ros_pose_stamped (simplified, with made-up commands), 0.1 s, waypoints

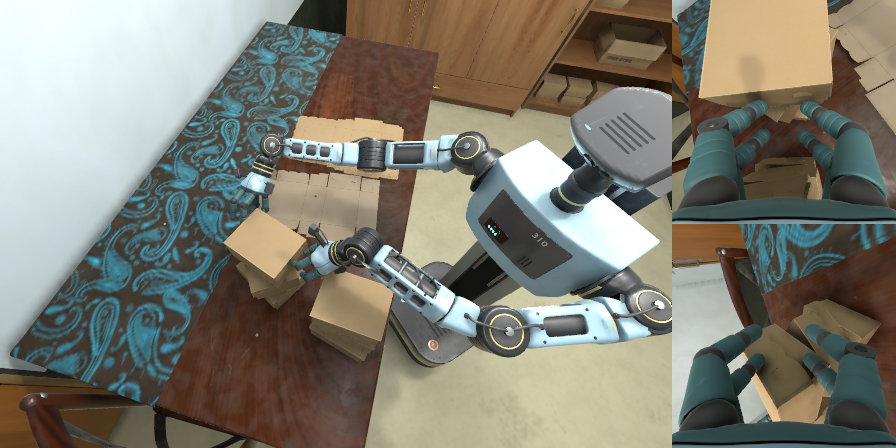R 664 -446 209, 67 49 -57, -55 -19 -81, 44, tips 19 -30 131, 19 30 131, -19 30 131, -19 -30 131. L 574 -235 212, 47 -43 -77, -86 -42 -29, 33, tips 19 24 131, 19 -25 132, -19 -24 131, -19 24 131. Camera 668 71 961, -26 -43 -86, -87 49 2
right_pose: {position: {x: 0.6638, y: -0.4462, z: 0.2087}, orientation: {x: -0.752, y: 0.466, z: -0.175, w: 0.432}}
right_gripper: {position: 0.0437}
right_thumb: {thumb_x: 0.0186, thumb_y: -0.0302, thumb_z: 0.1312}
right_index: {index_x: 0.0186, index_y: 0.0297, index_z: 0.1312}
right_middle: {middle_x: -0.0186, middle_y: 0.0303, middle_z: 0.1309}
right_ring: {ring_x: -0.0186, ring_y: -0.0305, ring_z: 0.1308}
left_pose: {position: {x: 0.5742, y: -0.2347, z: 0.2119}, orientation: {x: 0.771, y: -0.538, z: 0.336, w: 0.047}}
left_gripper: {position: 0.0331}
left_thumb: {thumb_x: 0.0185, thumb_y: 0.0244, thumb_z: 0.1314}
left_index: {index_x: 0.0186, index_y: -0.0249, index_z: 0.1318}
left_middle: {middle_x: -0.0186, middle_y: -0.0238, middle_z: 0.1310}
left_ring: {ring_x: -0.0186, ring_y: 0.0240, ring_z: 0.1307}

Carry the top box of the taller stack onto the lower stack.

right_pose: {position: {x: 0.6637, y: -0.4432, z: 0.2018}, orientation: {x: -0.751, y: 0.467, z: -0.172, w: 0.434}}
right_thumb: {thumb_x: 0.0186, thumb_y: -0.0299, thumb_z: 0.1315}
right_index: {index_x: 0.0186, index_y: 0.0301, index_z: 0.1312}
right_middle: {middle_x: -0.0186, middle_y: 0.0299, middle_z: 0.1310}
right_ring: {ring_x: -0.0186, ring_y: -0.0304, ring_z: 0.1307}
left_pose: {position: {x: 0.5753, y: -0.2366, z: 0.2044}, orientation: {x: 0.772, y: -0.536, z: 0.337, w: 0.047}}
left_gripper: {position: 0.0355}
left_thumb: {thumb_x: 0.0195, thumb_y: 0.0258, thumb_z: 0.1321}
left_index: {index_x: 0.0186, index_y: -0.0256, index_z: 0.1322}
left_middle: {middle_x: -0.0186, middle_y: -0.0242, middle_z: 0.1311}
left_ring: {ring_x: -0.0186, ring_y: 0.0244, ring_z: 0.1308}
